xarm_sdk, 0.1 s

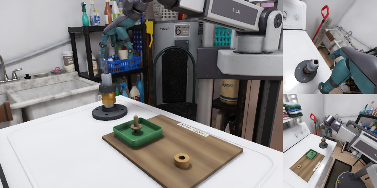R 404 -508 200, 1 0 -100, -23 -97 0, 90, tips 15 -4 122, 24 99 121, 7 102 123, -8 31 76, -18 32 69. Camera 1085 -270 287, -93 -21 -30, -21 98 -4
arm.set_servo_cartesian([403.8, -508.4, 200.5, 179.8, -0.5, -13.0])
arm.set_gripper_position(819)
arm.move_thumb(14.9, -4.4, 121.6)
arm.move_index(24.2, 99.2, 120.6)
arm.move_middle(6.8, 101.6, 122.7)
arm.move_ring(-8.4, 30.5, 76.5)
arm.move_little(-18.0, 31.7, 68.9)

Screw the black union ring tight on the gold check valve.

arm.set_servo_cartesian([373.6, -485.6, 215.3, 179.8, -0.5, -6.0])
arm.set_gripper_position(826)
arm.move_thumb(15.0, -4.7, 121.5)
arm.move_index(24.4, 98.6, 120.9)
arm.move_middle(6.8, 100.9, 122.7)
arm.move_ring(-8.6, 30.7, 77.3)
arm.move_little(-17.7, 31.9, 70.3)
